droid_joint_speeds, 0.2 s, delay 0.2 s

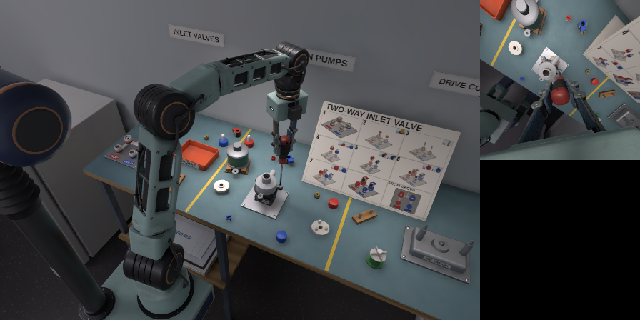R joints -7 17 -30 82 9 83 103, 492 -138 242, 1 0 -100, 80 -60 1, 31. Torso joints 297. Base. Camera -224 -368 868, 65 35 -68, 45 -89 -2

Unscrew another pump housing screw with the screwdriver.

[0.24, -0.04, 0.30, 0.01, -0.09, 0.00, -2.03, 1.00, 0.000, 0.000, 0.000, 0.00]
